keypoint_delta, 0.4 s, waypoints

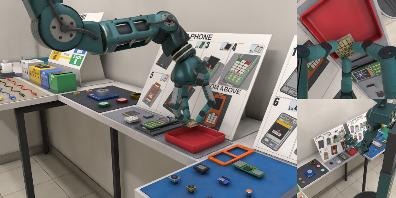R 103 254 744, 1 100 1, -93 1 38, 29, tips 0 -25 152, 17 10 150, -20 12 152. Base. Camera 310, -1 26 96, 100 2 0

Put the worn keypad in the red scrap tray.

R534524480486500505515501493t500506498i495497498m508495496 B500500500
